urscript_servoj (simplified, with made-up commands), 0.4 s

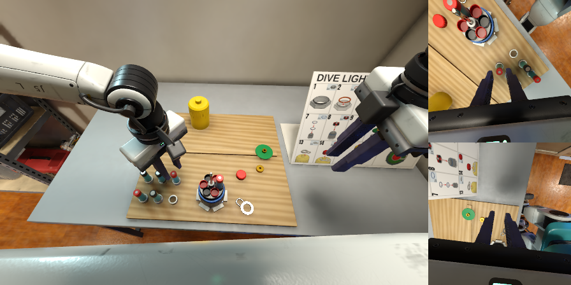R joints 97 70 -75 136 -73 103 -17, 301 -265 1025, 0 0 -100, -99 11 0, 25. L joints 106 33 -111 123 -86 72 -43, 347 109 909, 0 0 -100, -77 64 0, 32. Torso joints 366. Base. Head -2 55. Camera 142 -2 1324, 57 -2 -82, -4 -100 0
right: servoj([1.6936, 1.2282, -1.3122, 2.3656, -1.2711, 1.7960, -0.2881])
right: rq_move(206)
left: servoj([1.8456, 0.5723, -1.9427, 2.1496, -1.4931, 1.2637, -0.7434])
left: rq_move(192)
set_torso([0.366])
set_base([0.000, 0.000, 0.0000])
set_head([-0.0354, 0.9587])

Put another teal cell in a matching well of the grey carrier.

right: servoj([1.6947, 1.2255, -1.3132, 2.3660, -1.2720, 1.7967, -0.2848])
left: servoj([1.8131, 0.5686, -1.9646, 2.1403, -1.5372, 1.2418, -0.7417])
set_head([-0.0330, 0.9583])
